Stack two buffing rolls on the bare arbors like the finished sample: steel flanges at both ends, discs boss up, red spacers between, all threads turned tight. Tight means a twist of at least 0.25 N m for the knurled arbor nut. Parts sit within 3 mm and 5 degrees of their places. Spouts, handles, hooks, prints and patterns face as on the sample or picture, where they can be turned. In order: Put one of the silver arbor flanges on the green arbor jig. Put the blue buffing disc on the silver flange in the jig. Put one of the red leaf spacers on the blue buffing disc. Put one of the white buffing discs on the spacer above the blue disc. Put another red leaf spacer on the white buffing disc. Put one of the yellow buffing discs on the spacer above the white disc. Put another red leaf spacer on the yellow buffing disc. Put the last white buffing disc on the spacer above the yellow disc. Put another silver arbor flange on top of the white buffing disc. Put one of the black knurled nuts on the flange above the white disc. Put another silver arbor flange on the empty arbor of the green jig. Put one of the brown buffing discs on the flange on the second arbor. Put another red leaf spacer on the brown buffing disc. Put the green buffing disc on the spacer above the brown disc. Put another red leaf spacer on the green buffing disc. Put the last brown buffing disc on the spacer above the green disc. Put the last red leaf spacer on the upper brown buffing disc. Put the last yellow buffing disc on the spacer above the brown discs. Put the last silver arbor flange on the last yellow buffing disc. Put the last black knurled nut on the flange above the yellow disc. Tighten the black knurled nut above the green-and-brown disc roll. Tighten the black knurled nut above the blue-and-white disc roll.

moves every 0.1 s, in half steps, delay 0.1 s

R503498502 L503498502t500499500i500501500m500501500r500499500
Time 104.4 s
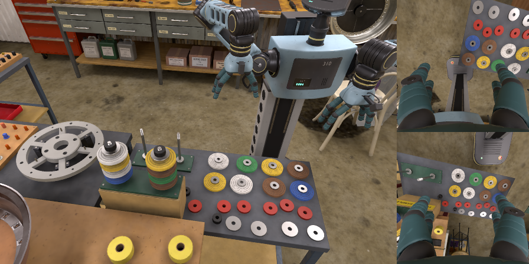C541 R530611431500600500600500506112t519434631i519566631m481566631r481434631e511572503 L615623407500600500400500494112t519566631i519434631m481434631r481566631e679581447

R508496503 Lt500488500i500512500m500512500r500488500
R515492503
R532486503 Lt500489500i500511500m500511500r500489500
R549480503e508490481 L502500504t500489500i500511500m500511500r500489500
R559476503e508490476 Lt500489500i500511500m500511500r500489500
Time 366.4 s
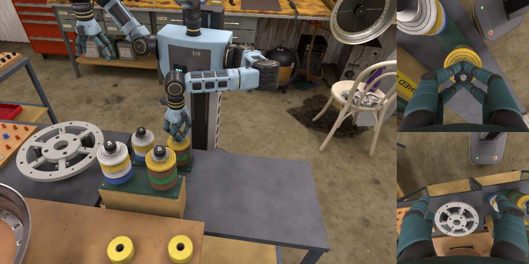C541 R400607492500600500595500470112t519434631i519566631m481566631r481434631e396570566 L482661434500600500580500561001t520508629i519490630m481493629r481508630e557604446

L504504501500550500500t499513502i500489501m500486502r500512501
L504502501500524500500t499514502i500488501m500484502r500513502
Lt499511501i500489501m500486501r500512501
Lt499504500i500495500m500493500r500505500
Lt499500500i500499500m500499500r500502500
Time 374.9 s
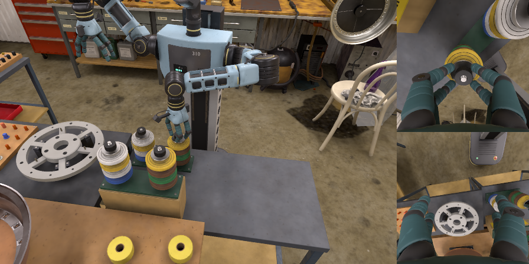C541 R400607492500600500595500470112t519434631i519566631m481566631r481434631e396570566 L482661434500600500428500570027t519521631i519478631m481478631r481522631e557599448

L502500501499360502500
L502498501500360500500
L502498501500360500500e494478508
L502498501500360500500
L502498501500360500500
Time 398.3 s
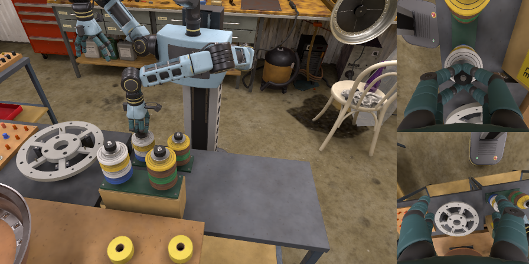C541 R400607492500600500595500470112t519434631i519566631m481566631r481434631e397570566 L445661440500600501468500405000t520505627i519492629m481495628r481506628e520597457

L503500500500640500500t498488494i500526485m500522486r500476485
L503500500500640500500t498490495i500524486m500520488r500478487e502514494
L503500500499640502500t498491496i500523488m500519490r500479489
L503500500499640502500i500521489m500518490r500481489
L503502500500640500500t498492496i500520490m500517491r500481490
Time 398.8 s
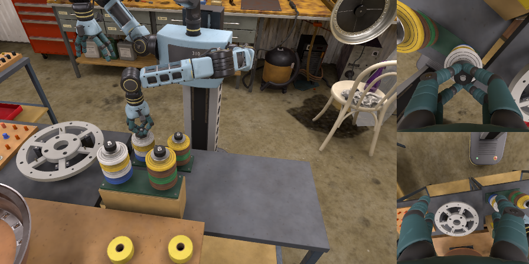C541 R400607492500600500595500470112t519434631i519566631m481566631r481434631e396570566 L446661440500600500402500479000t520506628i519491629m481494628r481507629e521600455

L501502498500640500500t498493497i500519491m500515492r500483491
L501502498500642500500t498494497i500517492m500513493r500485492
L501502498500642500500t498495498i500515493m500512494r500486493
L502502501500642500500i500514494m500511495r500487494
L502502501500640500500t498495498i500513494m500510495r500488494
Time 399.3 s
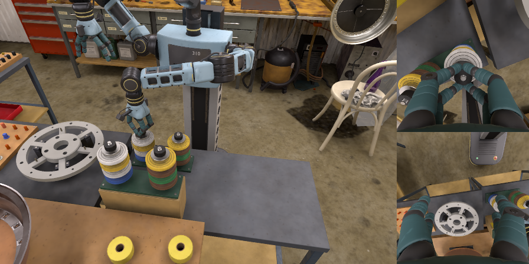C541 R400607492500600500595500470112t519434631i519566631m481566631r481434631e396570566 L446661440500600500425501566000t520507628i519491630m481494629r481508629e521603454

L502502501502640501500t498496499m500509496r500488495
L502502501502640501500i500512495r500489495e500510497
L502502501500640500500m500508497
L502502501500640500500t499497499i500510496m500507497r500491496
L502502501500642500500i500509497m500506498r500492497
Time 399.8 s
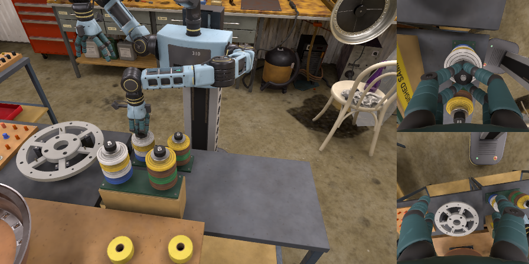C541 R400607492500600500595500470112t519434631i519566631m481566631r481434631e396570566 L446661439500600500529500596000t520507629i519491630m481494629r481508630e521606452

L503502502501638498500t499498500i500508497m500505498r500493498
L503502502500616500500t499502500i500503498m500500499r500498498
L503502502500586500500t499509501i500494500m500492501r500506500
L503502502500550500500t499514502i500488501m500486502r500512501
L503502502t499514502i500487501m500484502r500514502
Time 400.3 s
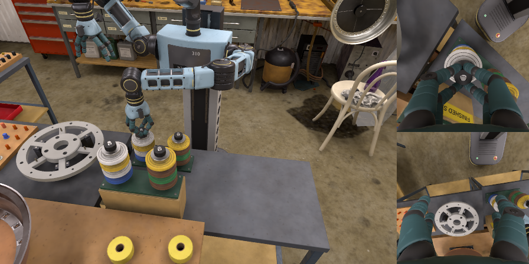C541 R400607492500600500595500470112t519434631i519566631m481566631r481434631e397570566 L445661439499600500590500545003t520509629i519490630m481493629r481509629e522608452

Lt499511501i500488501m500485501r500513501
Lt499504500i500494500m500492500r500506500
Lt499500500i500499500m500498500r500501500
L503498502500496500500m500501500
L503498502500480500500m500502500
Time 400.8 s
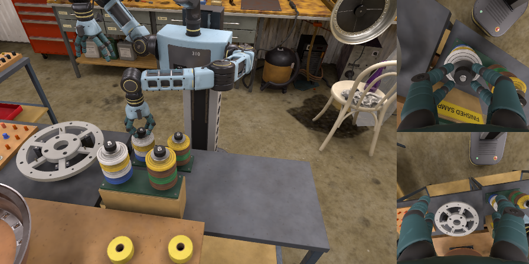C541 R400607492500600500595500470112t519434631i519566631m481566631r481434631e397570566 L446661440500600500594500535030t519523631i519477631m481476631r481523631e521608452

L503498502500456500500
L502498501500420500500
L502498501500390500500
L502498501500370500500
L502500501499364502500e499484504
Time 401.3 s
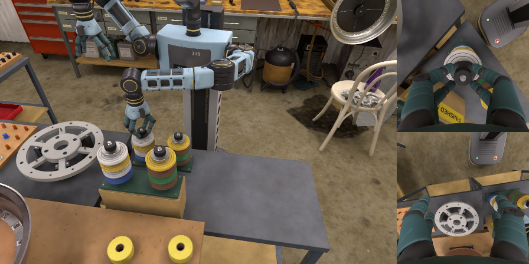C541 R400607492500600500595500470112t519434631i519566631m481566631r481434631e397570566 L446661440500600500573500569028t518522631i519478631m481478631r481522631e521607452

L503500502497360500500
L503498502500360500500
L503498502500360500500
L502498501500362500500
L502500501500360500500
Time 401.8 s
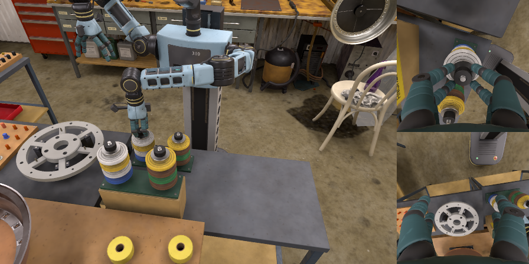C541 R400607492500600500595500470112t519434631i519566631m481566631r481434631e397570566 L446661440500600500479500598028t518522631i519478631m481478631r481522631e521604453

L502498501499360502500
L503498502499360502500
L504498501500362500500e497482508
L504498501500362500500
L502498501500360500500
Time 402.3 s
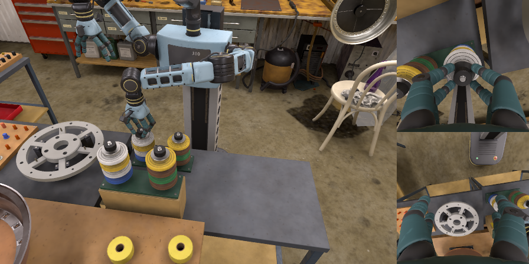C541 R400607492500600500595500470112t519434631i519566631m481566631r481434631e397570566 L445661440500600500403500523028t518522631i519478631m481478631r481522631e521601454

L502498501500360500500
L502498501500360500500
L504498501500360500500
L503498502500360500500
L503500502500360500500
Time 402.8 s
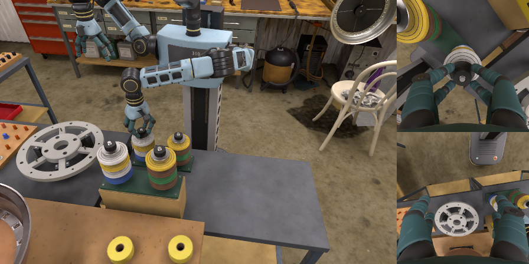C541 R400607492500600500595500470112t519434631i519566631m481566631r481434631e396570566 L445661440500600500424500435028t518522631i519478631m481478631r481522631e520598456

L503498502500362500500e489478515
L502498501500362500500
L502498501500362500500
L502498501500360500500
L503498502500360500500t500494500i500506500m500505500r500494500
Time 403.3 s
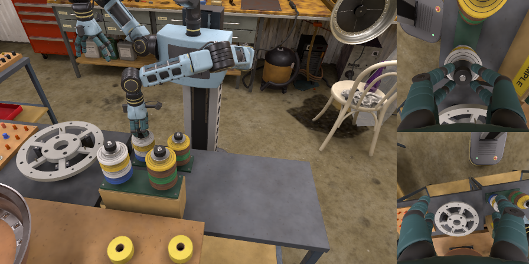C541 R400607492500600500595500470112t519434631i519566631m481566631r481434631e397570566 L445661440500600500526500403028t518522631i519478631m481478631r481522631e519593459

L503498502500360500500t500496499i500504499m500504499r500496499
L503498502500364500500t500487496i500520493m500520493r500480493
L503500500500386500500t500496500i500504500m500504500r500495500
L502498501500418500500i500502501m500502501
L502498501500470500500t500497499i500504499m500506499r500496499
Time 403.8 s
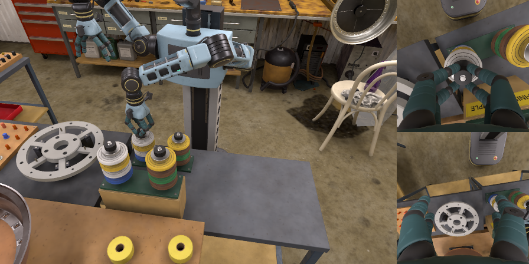C541 R400607492500600500595500470112t519434631i519566631m481566631r481434631e397570566 L445661440500600500594500466011t518515630i519488629m481487629r481512629e517589462

L502500501500520500500t500483492i500524487m500525487r500477487
L502500501500574500500t500473483i500537472m500538472r500463472
L503498502499610502500t500473483i500536471m500537471r500464471
L504496501499632502500t499476485i500536472m500534473r500464472
L504496501500640500500t499479487i500535473m500532474
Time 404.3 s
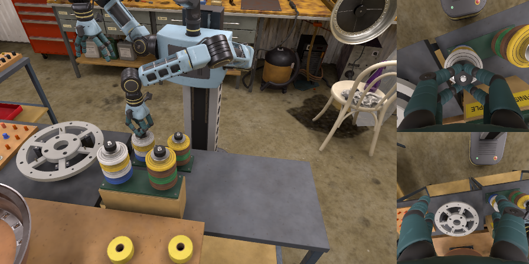C541 R400607492500600500595500470112t519434631i519566631m481566631r481434631e397570566 L445661440500600500578500437000t520506626i519493627m481495627r481508627e518592460

L503496500500640500500t498481488
L503496500500640500500t498481488m500532474
L503496500500640500500e501518491
L503496500500640500500
L503496500500640500500
